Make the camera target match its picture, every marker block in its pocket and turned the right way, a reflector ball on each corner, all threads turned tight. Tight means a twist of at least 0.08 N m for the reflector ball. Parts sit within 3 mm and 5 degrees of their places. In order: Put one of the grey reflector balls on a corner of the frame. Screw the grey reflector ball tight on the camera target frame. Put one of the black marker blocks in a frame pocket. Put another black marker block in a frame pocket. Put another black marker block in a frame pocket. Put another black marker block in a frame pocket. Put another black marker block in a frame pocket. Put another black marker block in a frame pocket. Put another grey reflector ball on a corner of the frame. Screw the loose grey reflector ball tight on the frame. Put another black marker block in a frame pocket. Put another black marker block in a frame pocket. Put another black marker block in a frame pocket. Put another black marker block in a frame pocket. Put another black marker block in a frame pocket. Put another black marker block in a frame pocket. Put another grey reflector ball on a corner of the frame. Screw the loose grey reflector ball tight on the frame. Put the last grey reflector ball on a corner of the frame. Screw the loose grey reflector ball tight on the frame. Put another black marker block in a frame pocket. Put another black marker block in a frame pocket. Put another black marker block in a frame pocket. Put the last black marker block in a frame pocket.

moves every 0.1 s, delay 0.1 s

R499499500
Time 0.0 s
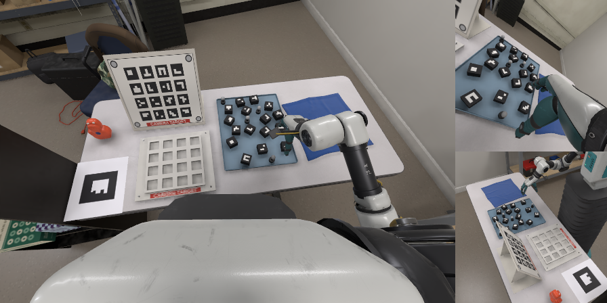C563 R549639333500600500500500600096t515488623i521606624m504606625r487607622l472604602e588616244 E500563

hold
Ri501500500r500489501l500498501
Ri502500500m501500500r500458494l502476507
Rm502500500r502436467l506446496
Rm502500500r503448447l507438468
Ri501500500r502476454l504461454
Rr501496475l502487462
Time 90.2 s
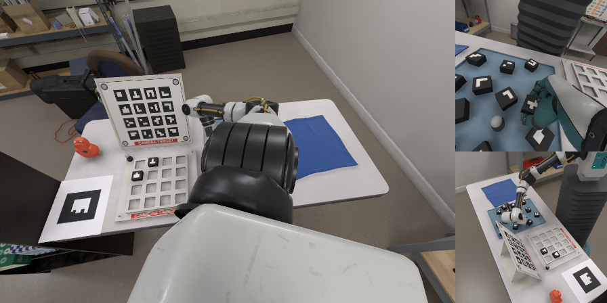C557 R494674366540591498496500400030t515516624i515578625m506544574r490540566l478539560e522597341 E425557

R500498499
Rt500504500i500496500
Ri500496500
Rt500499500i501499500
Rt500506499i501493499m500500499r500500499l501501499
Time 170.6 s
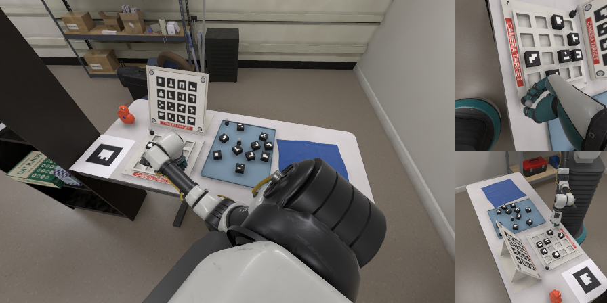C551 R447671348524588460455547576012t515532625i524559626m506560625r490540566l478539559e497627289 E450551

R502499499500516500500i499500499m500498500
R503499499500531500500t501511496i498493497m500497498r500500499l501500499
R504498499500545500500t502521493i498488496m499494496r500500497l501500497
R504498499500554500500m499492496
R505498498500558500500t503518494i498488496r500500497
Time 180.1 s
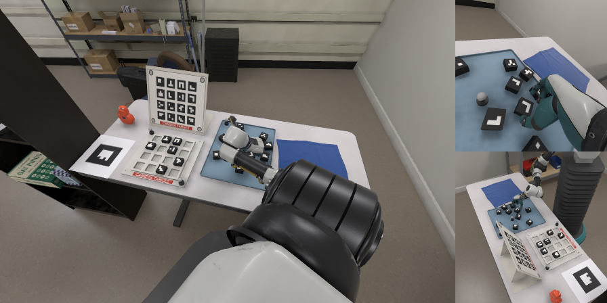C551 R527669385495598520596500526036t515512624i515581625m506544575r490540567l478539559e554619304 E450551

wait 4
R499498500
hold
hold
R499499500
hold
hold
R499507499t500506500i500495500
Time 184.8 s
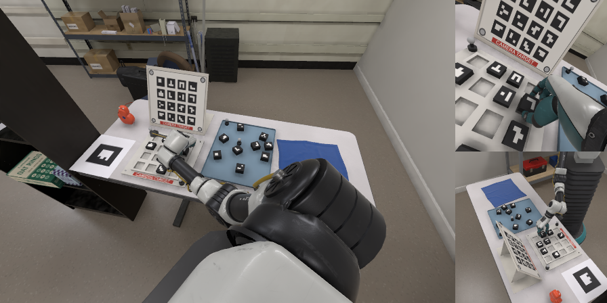C551 R444670389480598505524500597021t515522624i515572625m506545562r490542556l478542551e498623299 E450551

R500499498
R498501498500501499500
R498503497
R498504498
R500504499
R500504499
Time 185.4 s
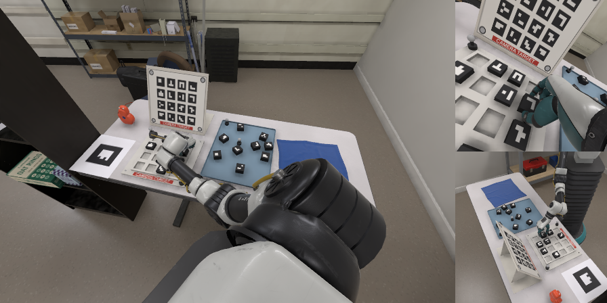C551 R443672389481598505525500597021t514522624i515572625m506545562r490542556l478542551e496623299 E450551

R500505499
hold
hold
hold
hold
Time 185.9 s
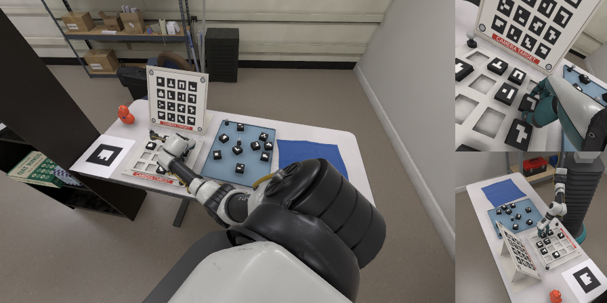C551 R443674389481598505525500597021t514522624i515572625m506545562r490542556l478542551e496623299 E450551

R500499499500500500500t502511498i502489498r500501500
Rt500502500i500498500r500501500
Rt500498500i500502500r500499500
R500497499t500496500i500504500r500499500
R500490499t500494500i500505500m500500502r500499501l500499501
R502481499i500505500m500499506r500498503
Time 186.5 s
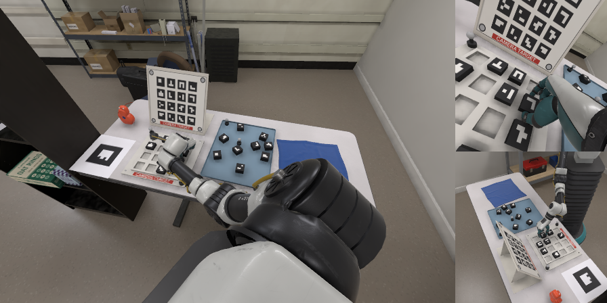C551 R443674389481598505525500597025t515520624i515574625m506545562r490542556l478542551e496623299 E450551

R510473500500503499500i500502500m500498507r500499506l501498505
R522471501500507499500m500499508r500499504l501499503
R539479503499513498500m500500506r500500503l501499506
R554490505499519497500r500501504
R566496507498523496500m500500502l500499504
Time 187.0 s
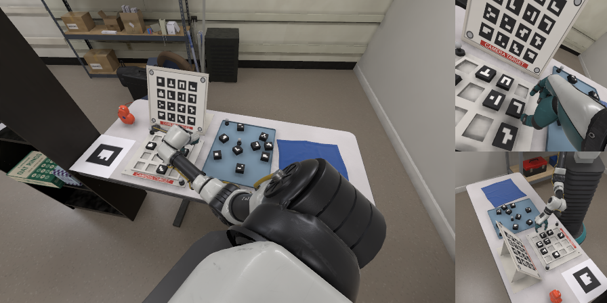C551 R454663390483598506537500593030t515515624i515578625m506543573r490540562l479540556e504625300 E450551

R573497507498525496500m500500501l500500502
R576498507498526497500r500500502
R577498507497527497500
R577498508497527496500r500499501l501500500
R576498509497527496500
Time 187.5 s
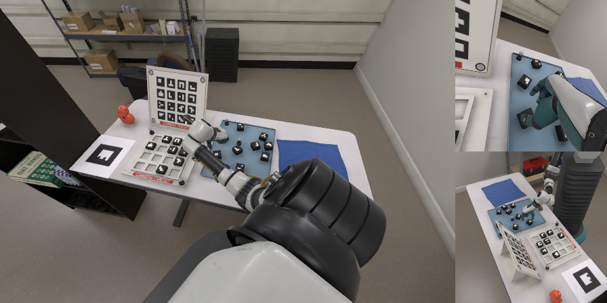C551 R490663394491599508573501569031t515515624i515578625m506543574r490541566l478540559e525623308 E450551

R577498509496527497500
R576498508496526498500
R577498508496526498500
R575498508496526498500
R567497507496524498500
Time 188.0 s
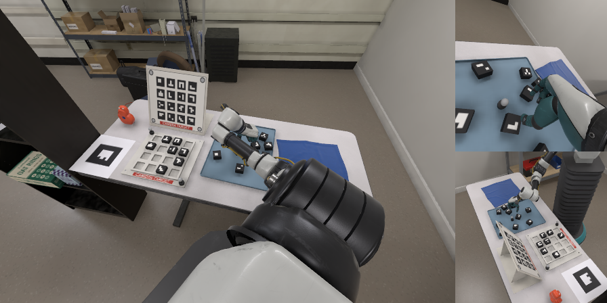C551 R529663399498600504596501530031t515515624i515578625m506543574r490540566l479539559e546612318 E450551

R557500506497520499500
R540506504498514499500
R526513502499509499500
R511515500
R503513499
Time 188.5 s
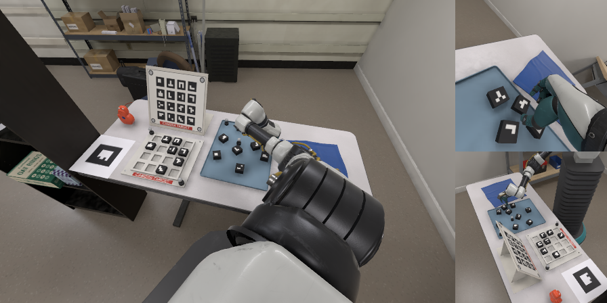C551 R551667401500600500600500503031t515515624i515578625m506543574r490540566l479539559e548607322 E450551

R499507498500500500500
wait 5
R500498499
hold
hold
R500504499
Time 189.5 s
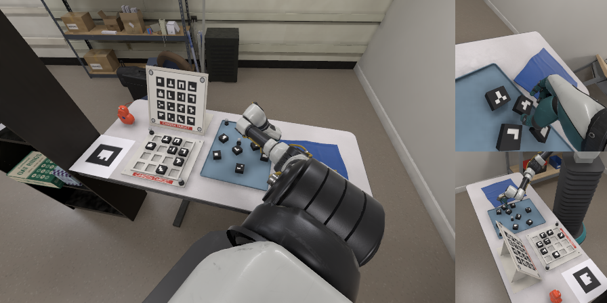C551 R552670401500600500600500503031t515515624i515578625m506543574r490540566l479539559e547608322 E450551

R500510500
R499512499
R499509499
hold
hold
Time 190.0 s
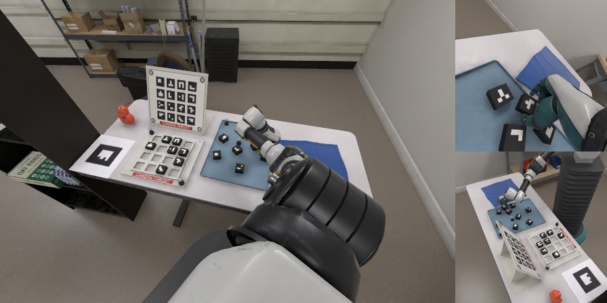C551 R552675401500600500600500503031t515515624i515578625m506543574r490540566l479539559e543610322 E450551

hold
R500499499t500505500i500495500
hold
Rt500505500i500495500
R499497499t500505500i500495500
Ri500495500
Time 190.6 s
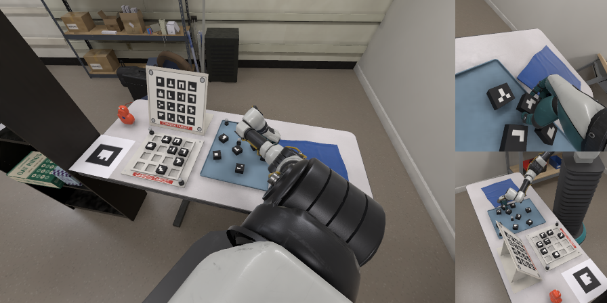C551 R552676401500600500600500503024t515519624i515574625m506543574r490540566l479539559e543610322 E450551

Rt500502499i500496499
Rt501509498i501490498m500500498r500500498l500500499
R500496498t501517496i502483496m500500497r500500497l500500497
R500488498t502519496i503482496m500500497
R500478498t502520495i503482495m500500497r500500497
R499467499m500500497r500500497l501501498
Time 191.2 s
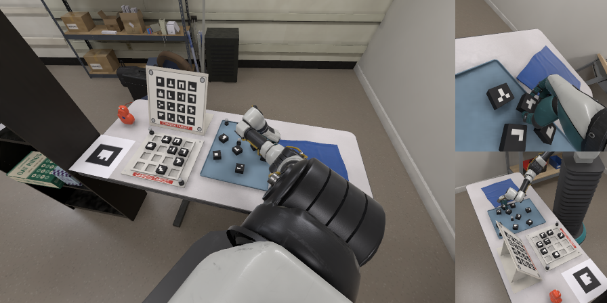C551 R552673401500600500600500503021t515521624i516571625m506543571r490540563l479540557e546609322 E450551

R496462498500499500500t502519496m500500497l501501498
R486469497500496500500m500500497r500500497l501501498
R472479494500492500500m500500497l500500498
R453490490499487500500m500500497r500501497l500500498
R438495487499482500500
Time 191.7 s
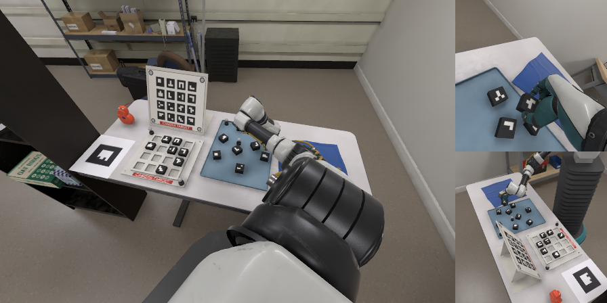C551 R546660400500600501600500508021t515521624i516571625m506544567r490540560l479541554e551606322 E450551

R428499486500479500500m500501498r500501498l500501498
R423499485500477500500
R421499485500477500500
R421499485500477500500m500501499r500501499
R422499485500477500500
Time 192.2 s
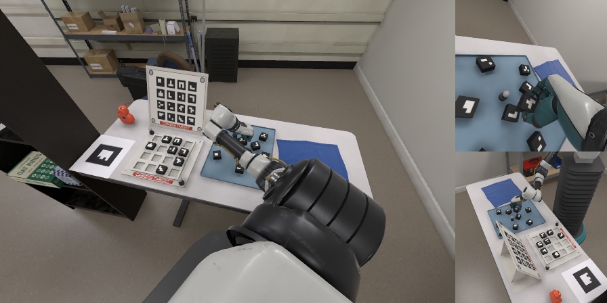C551 R512660394500600500591500542021t515521624i516571625m506545564r490541557l478541552e531619314 E450551

R423499485500477501500
R422499485501477501500i501482495r499501499
R423499484501477501500
R422498484500477500500
R422498484500477500500
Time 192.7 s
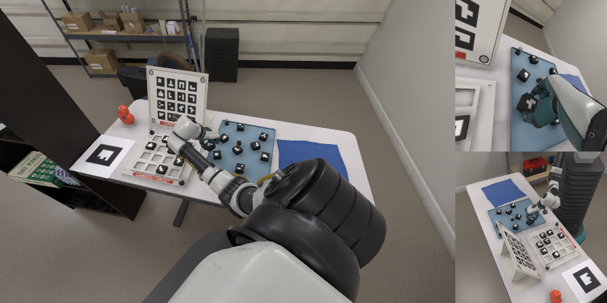C551 R473660387500600500567500574022t515521624i515571625m506545563r490542556l478541551e504623304 E450551

R423498485501477501500
R425499485501478501500
R434501486500481501500
R445506488500484501500
R464515492500489501500
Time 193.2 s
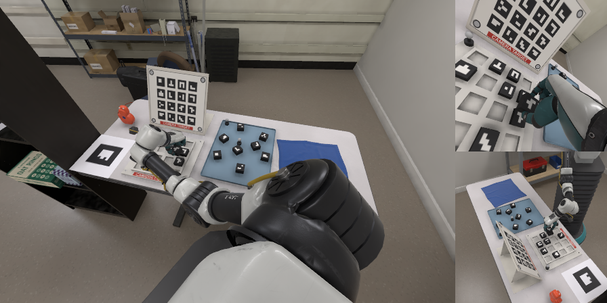C551 R433660380501600500532500595022t515521624i514571625m506545563r490542556l478541551e479615297 E450551

R481521495500494501500
R494522498500498501500
R499517499
R501509499
hold
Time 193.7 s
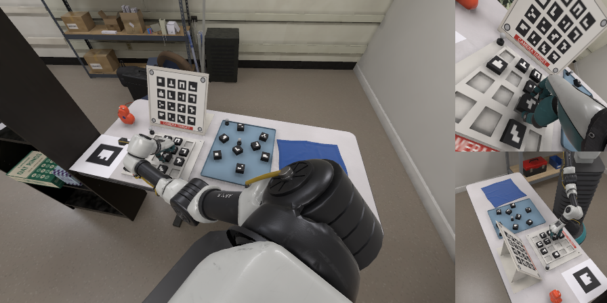C551 R425669378500600500524500597022t515521624i514571625m506545563r490542556l478541551e476613297 E450551

hold
hold
hold
R501500499500498500500
R501502499500497500500
R501504499
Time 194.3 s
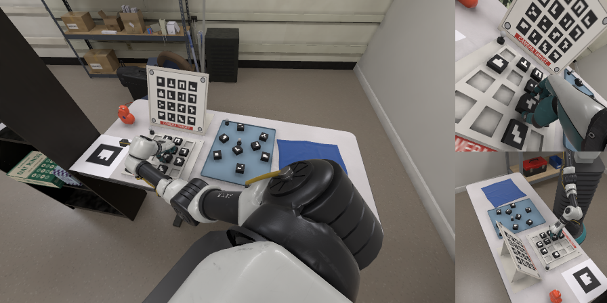C551 R425670378500600500523500597022t515521624i514571625m506545563r490542556l478541551e476613297 E450551

R501504499500499500500t500519495r500501500
R501504499
R500504499
R500504498
hold
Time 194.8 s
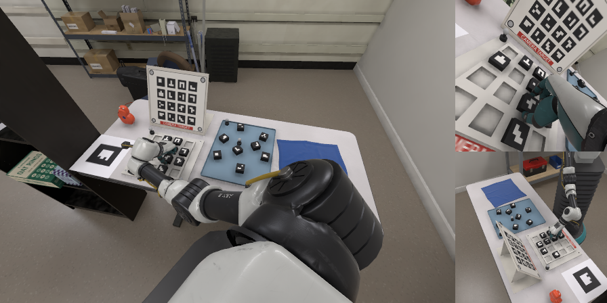C551 R425673378500600499521501598022t515521624i514571625m506545563r490543556l478541551e477613297 E450551

hold
R500500499t501514497i502487497
R500501499t500504499i501496499
R500500499t500499500i500501500
R500497499t500497500i500504500
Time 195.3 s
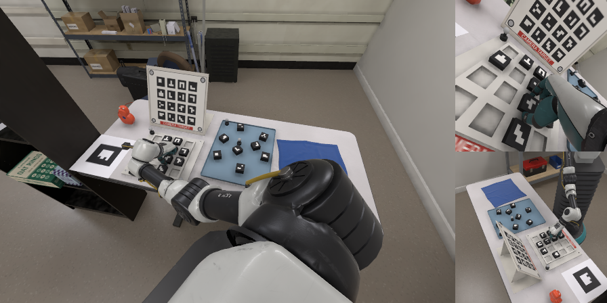C551 R425674378500600500521500598023t514520624i514571625m506545563r490543556l478541551e476613298 E450551

R501490499t500495500i500506500m500500501
R502482499t500491500i500511500m500499505r500500503l500499504
R509473499500500499500t501493500i501508500m500498507r500499504l500499503
R519471499500501498500t501496500m500498508r500496505l501498506
R535478501499501496500m500500506r500498505l501499504
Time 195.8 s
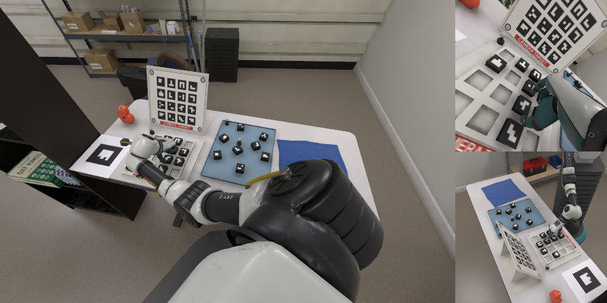C551 R429665378501600500522500598036t515511624i515582625m506543570r490541560l478540555e479616296 E450551

R550489502499501495500m500500504r500500504l501499504
R563496503498502494500r500501503l500500502
R570497503498502493500r500500502l500500502
R573498503498502492500r500500502
R574498503498502492500
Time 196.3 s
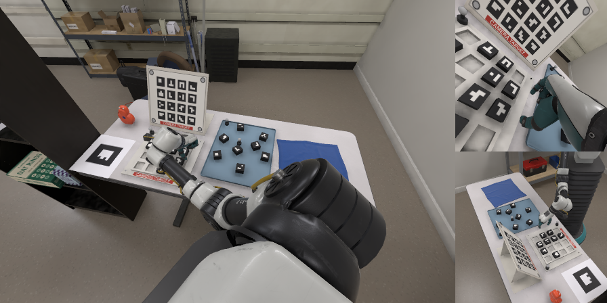C551 R456663380510599497524501597037t515511624i515582625m506543574r490541565l478539559e494624295 E450551

R575498503498502492500r500500501
R574498503498502492500
R574499503498502492500
R574499504498502492500
R574498504498502492500
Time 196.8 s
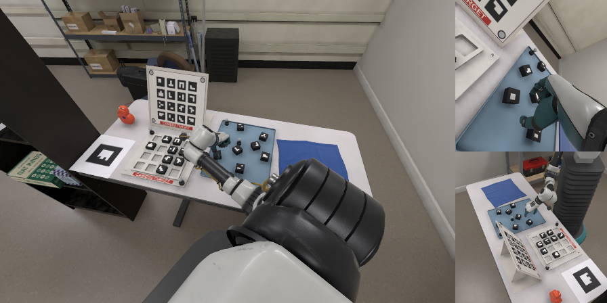C551 R498663382524597493528500596037t515511624i515582625m506543574r490541566l478539560e531627300 E450551

R573498503498502492500
R573498503498502492500
R571499503498502493500
R563499503498502494500
R553501503498501495500
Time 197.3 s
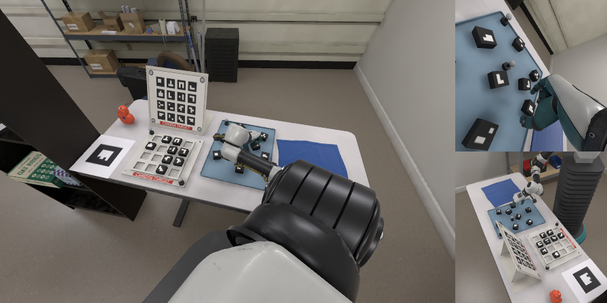C551 R530663383534593489530500595037t515511624i515582625m506543574r490541566l478539560e559615305 E450551

R536508502499501496500
R521514501
R509516500
R502513499500500499500
R499507499
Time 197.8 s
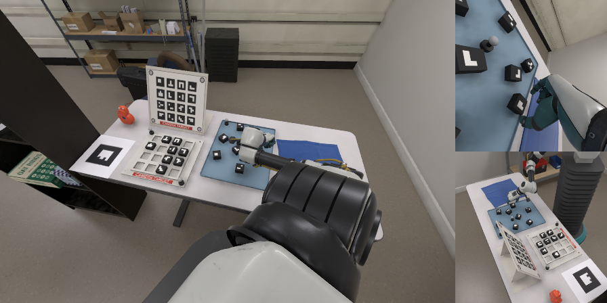C551 R544669384538592487532500595037t515511624i515582625m506543574r490541566l478539560e571605307 E450551

hold
hold
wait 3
R498499500
hold
hold
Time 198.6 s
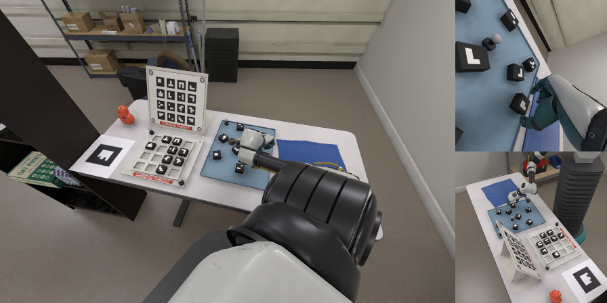C551 R544670384538591487532500595037t515511624i515582625m506543574r490541566l478539560e569608306 E450551

hold
R499507499t500505500i500495500
R499514499
R499514499t500505500i500495500
R499507500t500504500i500496500
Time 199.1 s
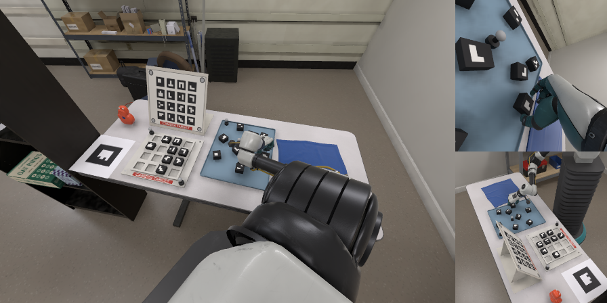C551 R544675384538591487532500595030t515516624i515577625m506543574r490541566l478539560e566611304 E450551

Rt500503500i500496500
Rt500503500i500496500
Rt500503500i500496500
Rt500504500i500497500
Ri500496500
R500497500i500498500
R500490499t500509498i501491498m500500498r500500498l500500498
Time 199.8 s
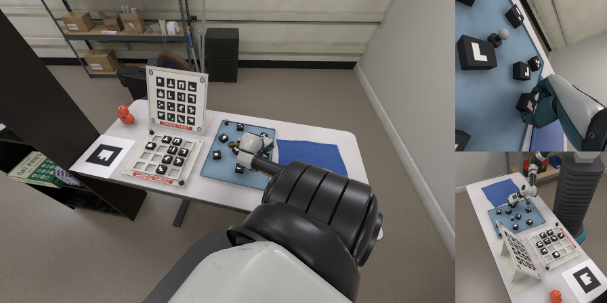C551 R544676384538591487531500595023t515520624i515572625m506543574r490541566l478539560e565612304 E450551

R499480499t501516496i502484496m500500497r500500497l501500497
R499468500t501518496i502483496m500500497
R497463500500498500500t501518496i502482496m500500497r500500497l501501497
R490468497500492500500m500500497r500500497
R480478494499485500500m500500497l500500498
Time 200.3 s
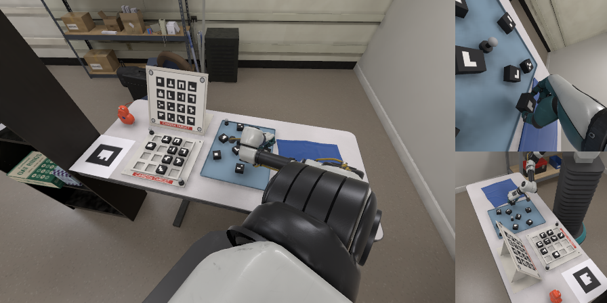C551 R544665384539591488531500595021t515522624i515571625m506543570r490541563l479540557e572603308 E450551

R467488490499474500500m500500497r500500497l500500498
R457495488500465500500
R450499485500458500500m500500497r500501497l500501498
R446499484500454500500
R446499484500453500500t502518496m500500497r500501498l500501498
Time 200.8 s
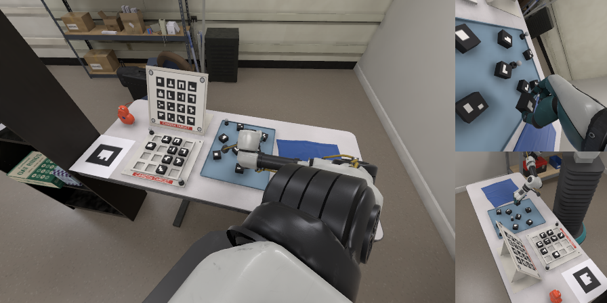C551 R527660380540591507483500599021t515521624i515571625m506543566r490541559l479540554e577600306 E450551

R446499485500453501500
R448500486500455501500
R450500486500456501500m500502499r499501499l500501499
R452499487500458501500
R454498488500460501500
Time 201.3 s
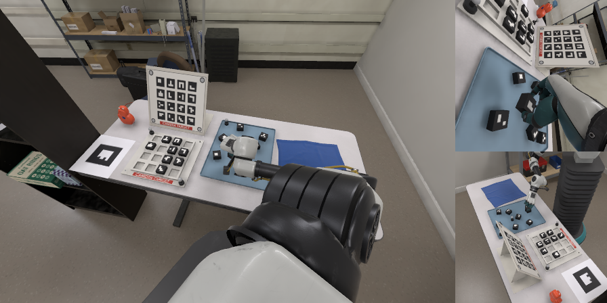C551 R499660373522591535415501552021t515521624i515571625m506544563r490542556l478542551e575605301 E450551

R456499489500462501500
R458499490499463500500
R459500491499464500500
R459499491499464500500
R458499491499463501500
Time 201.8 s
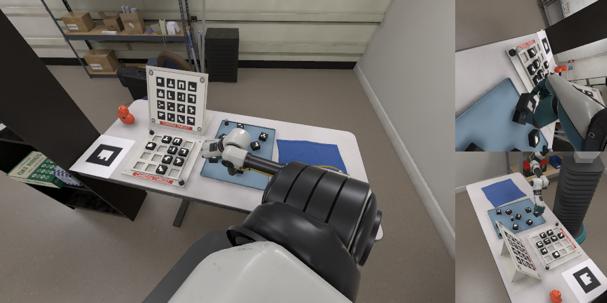C551 R480660369500591541400501497022t515521624i515571625m506545563r490542556l478542551e567610304 E450551

R456499490499461501500
R454499490499459501500
R451498490499458500500
R450498490499457500500
R450498490499457500500
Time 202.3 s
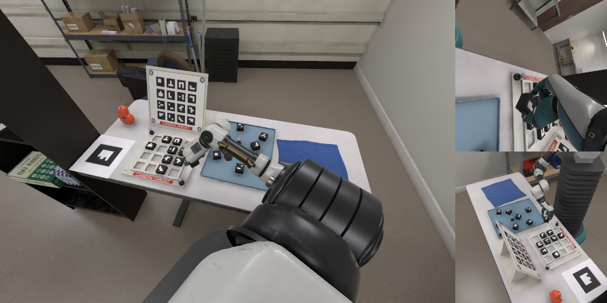C551 R457660364474591531424501435022t515521624i515571625m506545563r490542556l478542551e542619311 E450551

R457501490500462500500
R465505492500469500500
R478514494500480500500
R488519496500489500500
R496520497
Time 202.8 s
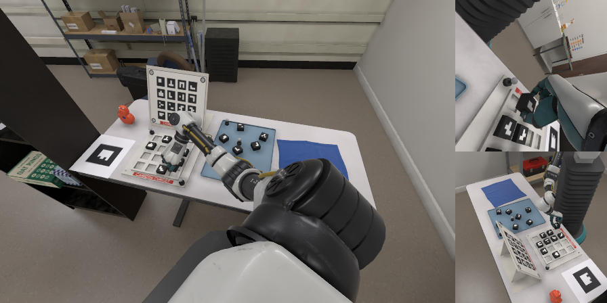C551 R438663360461591511472500404022t515521624i515571625m506545563r490542556l478542551e507617315 E450551

R499516498500499500500
R500508499
R500502499
hold
hold
